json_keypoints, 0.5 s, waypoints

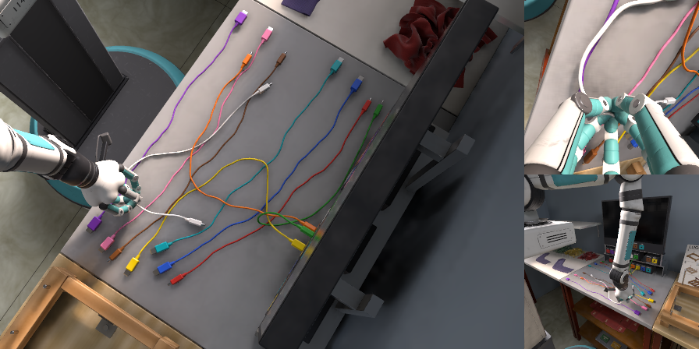R 382 -205 29, 43 9 -90, 83 -43 35, 4, tips 0 -11 146, 9 -3 145, 5 7 146, -7 9 145, -6 -2 145. Base. Camera 748 -245 1274, -11 19 -98, 85 53 1
{"arm": {"points": [330.3, -216.0, 136.8, 371.6, -200.0, 24.6, 391.9, -210.6, 33.2], "thumb": [0.0, -10.6, 145.5], "index": [8.6, -3.3, 145.1], "middle": [4.7, 7.3, 145.7], "ring": [-7.3, 8.8, 145.2], "little": [-6.0, -1.9, 144.8]}, "base": [0.0, 0.0, 0.000]}

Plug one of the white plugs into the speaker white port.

{"arm": {"points": [330.3, -216.0, 136.8, 359.5, -193.7, 19.5, 404.1, -216.9, 38.4], "thumb": [0.0, -23.7, 146.2], "index": [22.7, -7.9, 146.8], "middle": [14.5, 20.2, 146.9], "ring": [-14.8, 20.6, 146.8], "little": [-23.9, -7.4, 147.1]}, "base": [-0.1, 0.1, 0.000]}
